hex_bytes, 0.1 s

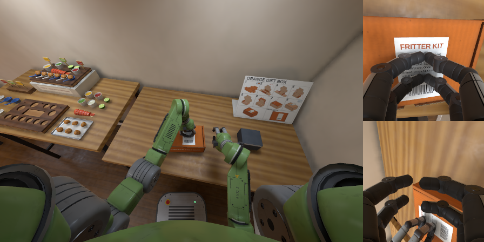R 201 608 329, 0 71 71, -2 71 -71, 8, tips 18 -21 139, 18 3 130, -18 3 130, -18 -31 146. L 45 658 376, 21 98 4, 98 -21 -2, 0, tips 18 8 146, 18 -6 145, -18 -6 145, -18 8 146. Base. Head 0 54. Camera 1612, 0 81 58, 100 0 0

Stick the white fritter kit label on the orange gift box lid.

80C807808800800800EF88008008008008008008008008008008008007FB80B7BD800800800FFF800800800800800800800800800800800800800800800800800
